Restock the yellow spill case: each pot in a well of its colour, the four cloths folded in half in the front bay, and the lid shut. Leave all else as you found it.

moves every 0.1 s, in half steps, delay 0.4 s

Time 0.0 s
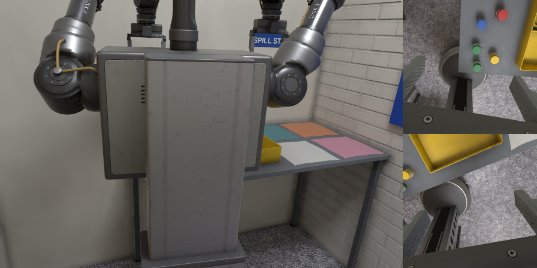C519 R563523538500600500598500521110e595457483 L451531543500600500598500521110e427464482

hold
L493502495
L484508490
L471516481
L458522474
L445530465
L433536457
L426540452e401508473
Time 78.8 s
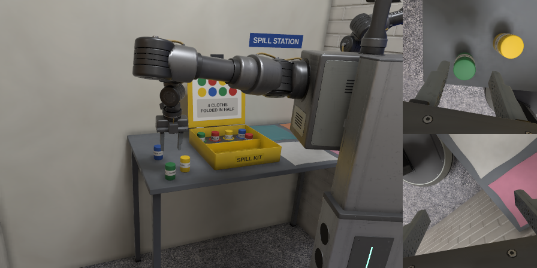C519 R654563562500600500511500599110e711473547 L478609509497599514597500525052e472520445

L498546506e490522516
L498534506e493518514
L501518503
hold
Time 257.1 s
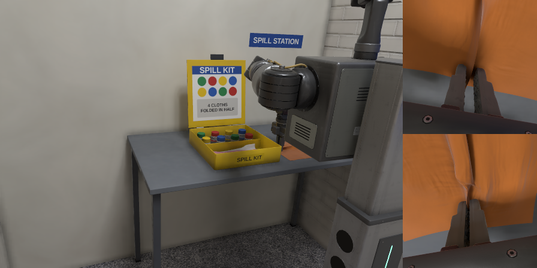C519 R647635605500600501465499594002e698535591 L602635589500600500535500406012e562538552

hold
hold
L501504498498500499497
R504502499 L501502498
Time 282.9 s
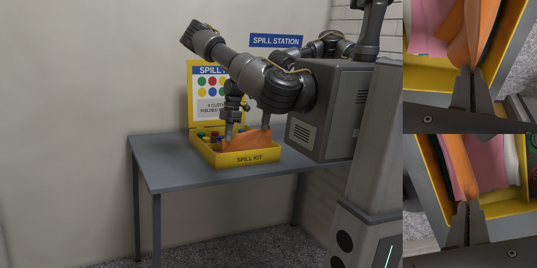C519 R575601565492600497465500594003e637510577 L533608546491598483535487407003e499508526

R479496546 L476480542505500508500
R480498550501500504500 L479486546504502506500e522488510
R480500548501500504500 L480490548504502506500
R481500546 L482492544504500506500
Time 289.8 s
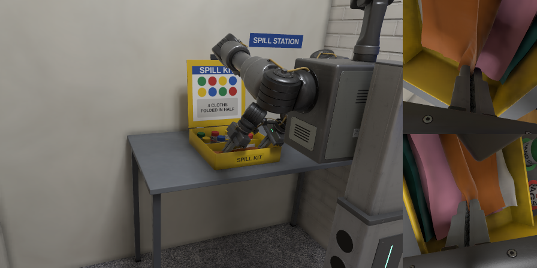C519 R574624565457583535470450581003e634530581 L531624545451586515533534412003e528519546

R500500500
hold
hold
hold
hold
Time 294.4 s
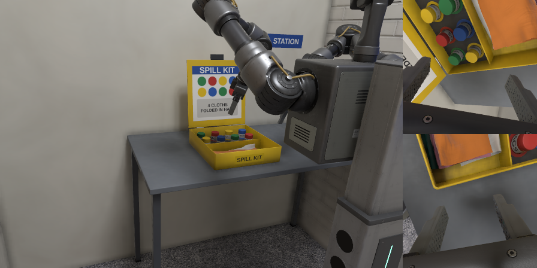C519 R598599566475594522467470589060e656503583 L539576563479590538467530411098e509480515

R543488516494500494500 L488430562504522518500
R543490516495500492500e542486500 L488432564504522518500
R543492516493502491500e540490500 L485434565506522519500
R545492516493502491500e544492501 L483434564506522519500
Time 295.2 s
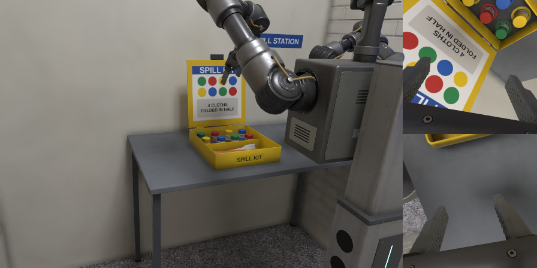C519 R615594572486598512466484592060e674499584 L535550585479585548432523430098e511473508

R545494516493502491500e537498497 L486434563507522517500
R546494514493500491500 L486434563507522517500
R544494514495500492500 L486436563508522520500
R542496513495500492500 L488440564508522520500
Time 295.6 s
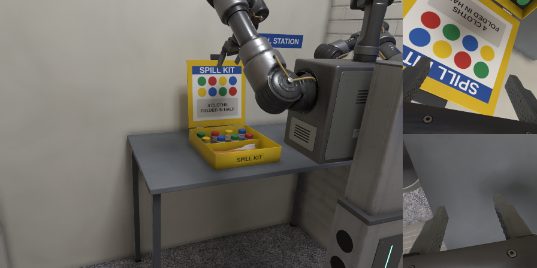C519 R625593575491599508465490593060e684498584 L533536599476580555419515443098e517470509

R544496514494500494500 L487456559505518517500
R545496516496500494500 L485476554504514512500e511518529
R548498520 L485506548
R548500520 L482524543
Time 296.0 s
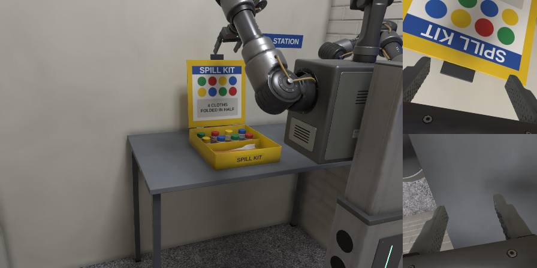C519 R634591578497600503465496594060e692498583 L530522612475574562410506457098e523469512

R539500514 L488530534
R528498510 L491524524
R515498505 L496512511
R504498501500502500500
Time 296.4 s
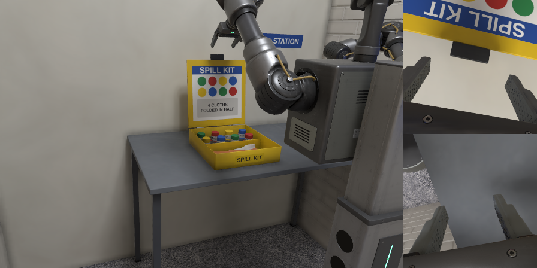C519 R644591582500600500465500594060e699498582 L527519623475571566406500465098e526472517

hold
R499500497500500500500
hold
hold
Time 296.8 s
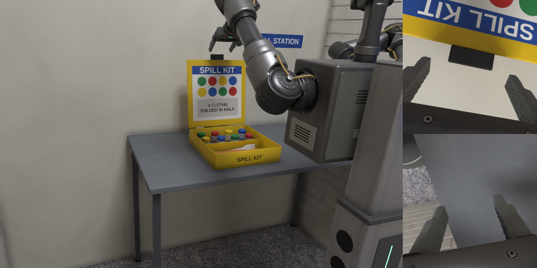C519 R649591584500600500465500594060e706500580 L526523628475571566406500465098e527476522

L497508508500500500497
L493516514
L491522520
L491524524500502500497
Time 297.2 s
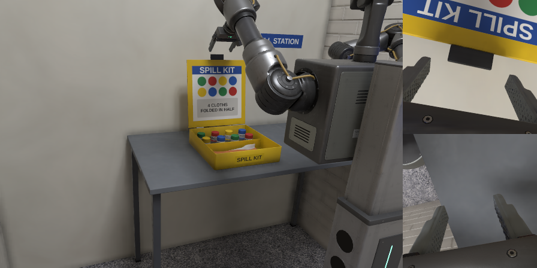C519 R649591583500600500465500594060e706500580 L526523628475571566406500465098e527476522

L491524524
L492526523499500502497
L493522521
L494518517500500500497
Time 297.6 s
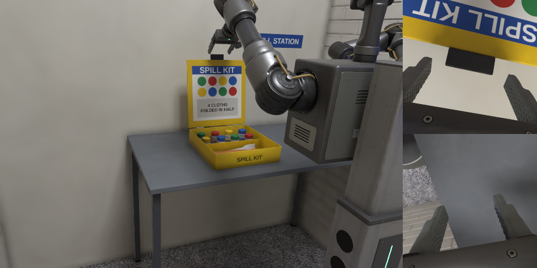C519 R649591583500600500465500594060e706500580 L524527631475571566406500465092e527479524

L497510509
L497504503
hold
hold
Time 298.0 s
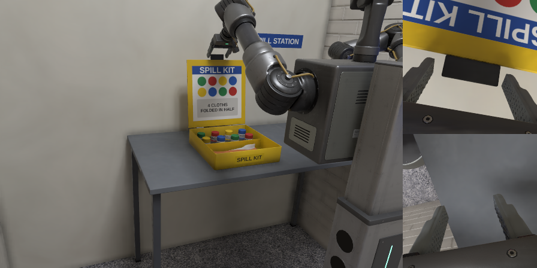C519 R649591583500600500465500594060e706500580 L523532636475571566406499465086e528483528

hold
hold
L500500500500500500497
hold
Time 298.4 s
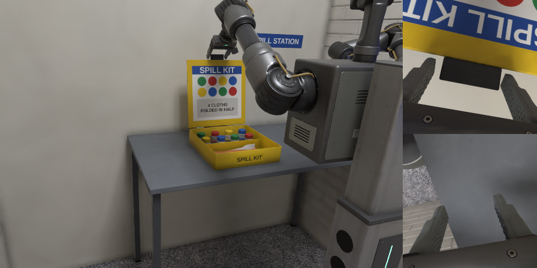C519 R649591583500600500465500594060e706500580 L522533637475571566406500465086e528484529

L501498498500500500497
hold
L500500500500500500497
L500500500
L500500500500500500497
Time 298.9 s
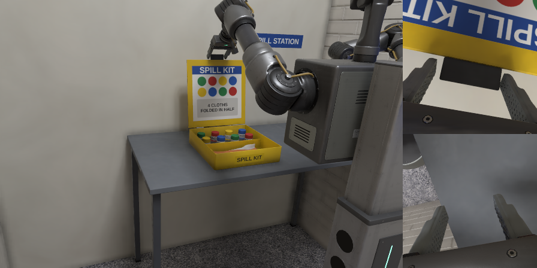C519 R649591583500600500465500594060e706500580 L522533637475571566406500465081e528484529

hold
L500500500500500500497
hold
L500500500500500500497
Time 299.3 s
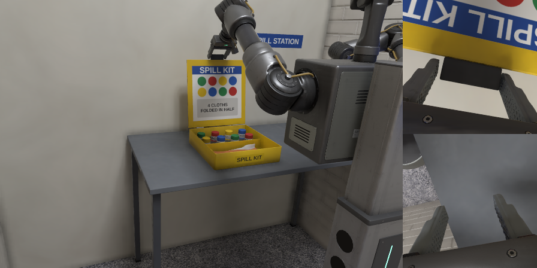C519 R649591583500600500465500594060e706500580 L522532637475571566406500465075e528484529

hold
L503500499500500500497
hold
hold
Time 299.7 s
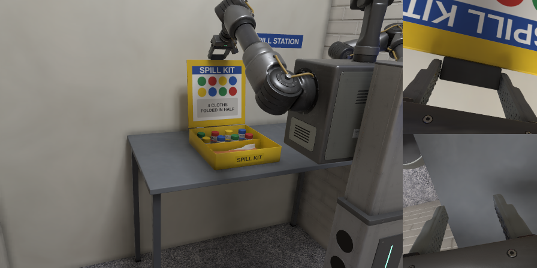C519 R649591583500600500465500594060e706500580 L522532637475571566406500465070e528484529

L502500501
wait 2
L507498488
L513496475498500499500
L518494462496500499500
L520494456494502498500
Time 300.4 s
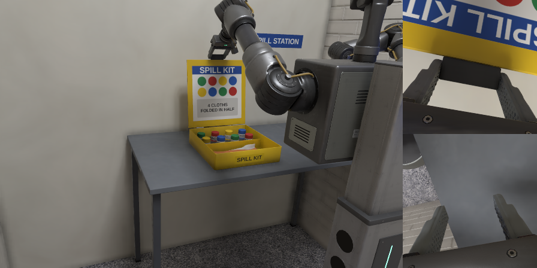C519 R649591583500600500465500594060e706500580 L522532636475571566406500465070e528484529

L521496452492502497500
L522496451492502497500
L522498451492502497500
L522500451492502497500
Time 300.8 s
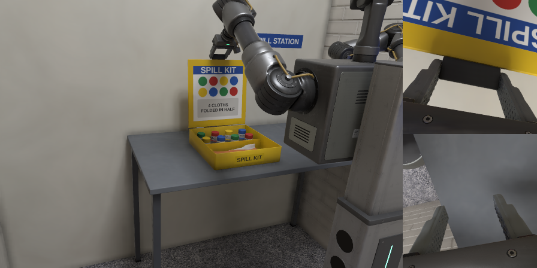C519 R649591583500600500465500594060e706500580 L524532631475572565407500464070e526482526

L522500451494502498500
L521502452494502498500
L521504452492502497500
L521504452492502497500
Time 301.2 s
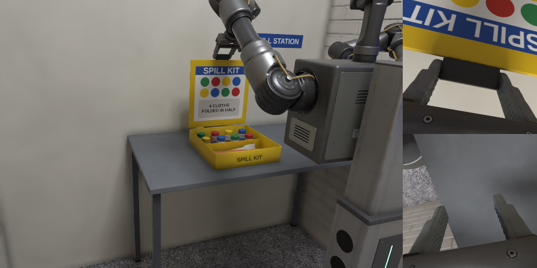C519 R649591583500600500465500594060e706500580 L528531621477575562406500465070e523477521

L522506451492502497500
L522508451492502497500
L522510451492502497500
L520510452491502497500
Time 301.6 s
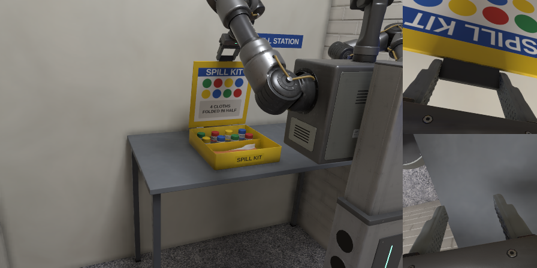C519 R649591583500600500465500594060e706500580 L532532611478577559406500465070e520474516

L517510459
L514508467494500498500
L509502480
L505498493496502499500
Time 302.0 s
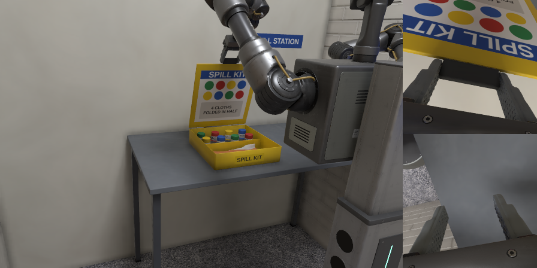C519 R649591583500600500465500594060e706500580 L536534601479580556406500465070e517472511

hold
hold
L507500486498502499500
L512504472496502499500
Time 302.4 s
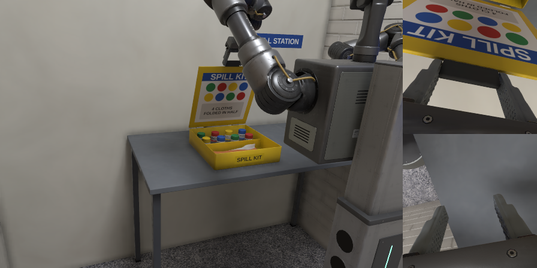C519 R649591583500600500465500594060e706500580 L538536595480582554406500465070e516471509

L518510456494500498500
L522516444491500497500
L524522439491502497500e492492482
L525526437489502496500e491494484
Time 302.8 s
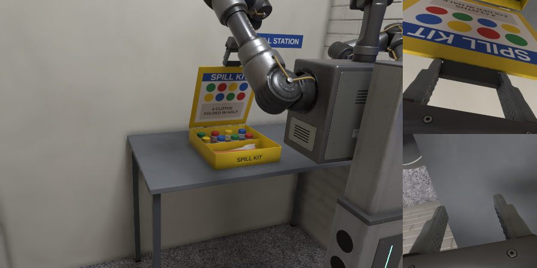C519 R649591583500600500465500594060e706500580 L538536594480583552406500465070e516471509

L525530437487500495500e491498488
L524534439488500493500e492500493
L522536440487502495500
L522538440485502495500
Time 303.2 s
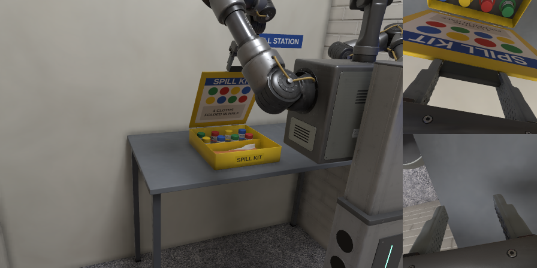C519 R649591584500600500465500594060e706500580 L542541583482586548406500465070e514470506

L521540442485502495500
L520542445485502495500
L520546445485502495500
L519548447485502495500
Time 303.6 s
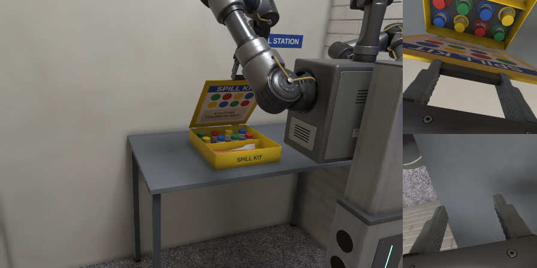C519 R649591584500600500465500594060e706500580 L547549571485590541406500465070e512470505

L518550449485502495500
L517554453485502495500e496518518
L514554454487502495500e497520520
L514556456487502495500e495526526
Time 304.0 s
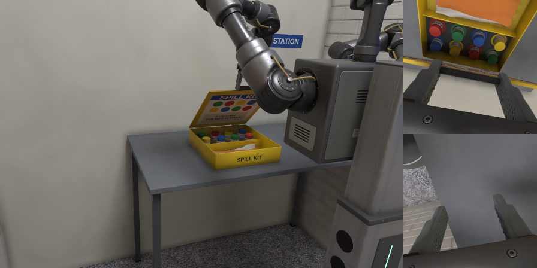C519 R649591583500600500465500594060e706500580 L551558560488594532406500465070e510472507

L512558460487502495500e495530530
L512560462485502495500e497532531
L510558465487502495500e497534531
L509554469487502495500e495536530
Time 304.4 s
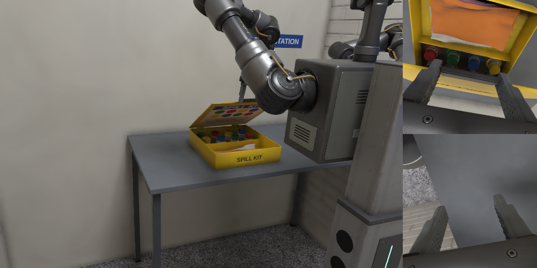C519 R649591583500600500465500594060e706500580 L554570551491597523406500465070e510476511

L507552475489502496500e496536528
L506550477491502497500e496536528
L506548479493502495500e497536526
L505548481
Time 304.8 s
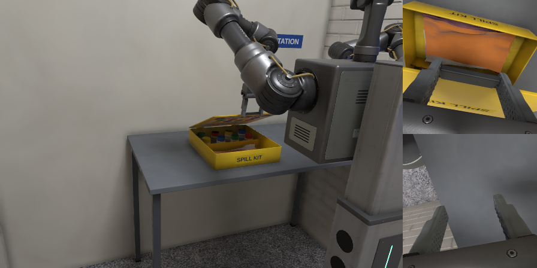C519 R649591583500600500465500594060e706500580 L557582545494599515406500465070e509482517

L504548482495502496500
L502548484494502498500
L501550485494502498500
L500548487
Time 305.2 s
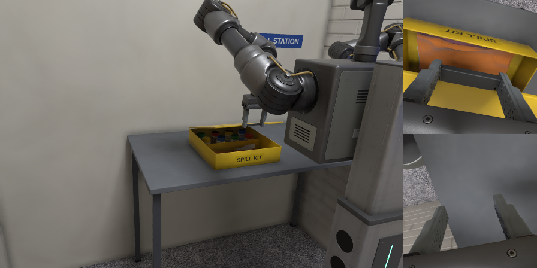C519 R649591583500600500465500594060e706500580 L558592541496599510406500465070e510490524

L500542489496502499500
L499536491496502499500
L498532493496502499500
L498530493496502499500
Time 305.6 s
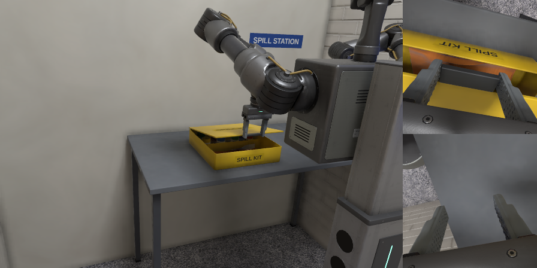C519 R649591583500600500465500594060e706500580 L559603538497600507406500465070e511498530

L498526493e501522509
L498524495e504520508
L498516495e499514504
Le496508501
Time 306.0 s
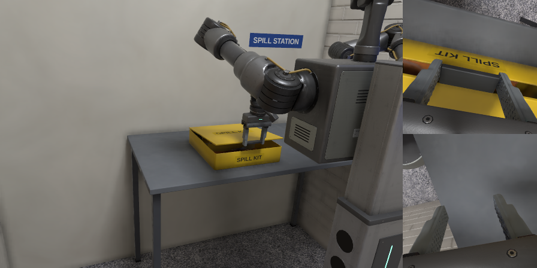C519 R649591583500600500465500594060e706500580 L560610537498600506406500465070e511505533

hold
L497500497498502499500
hold
hold
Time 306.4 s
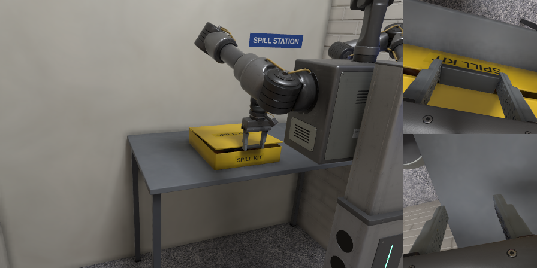C519 R649591583500600500465500594060e706500580 L560614537498600506406500465070e511509535

L497506497498502499500
L497512497
L497514497
L497516497496502499500
L495518496
